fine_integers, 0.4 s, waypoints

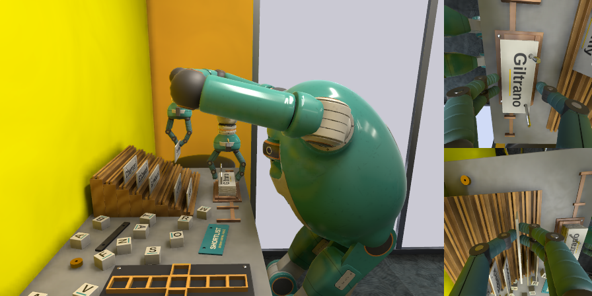R 462 -197 154, 5 3 -100, -100 6 -4, 0, tips 0 -8 145, 12 7 147, -12 8 146. L 295 -68 63, 1 -1 -100, 100 -6 1, 61, tips 0 40 146, 12 -39 147, -12 -39 147. Base. Camera 367 946 414, -5 -97 -24, -100 6 -1
46208,-19746,15367,-21131,22499,-142,0,0,-826,14490,1152,738,14667,-1152,780,14600,29460,-6830,6318,22733,21449,72,6141,0,3955,14582,1151,-3919,14680,-1152,-3874,14657,0,0,0

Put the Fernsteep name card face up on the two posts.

44084,-16406,16869,-21623,23983,5115,0,0,393,13908,1151,-312,14225,-1152,-89,14200,32288,-6934,13423,22302,19532,2753,7559,0,4687,14581,1151,-4582,14679,-1152,-4614,14655,-21,-18,0
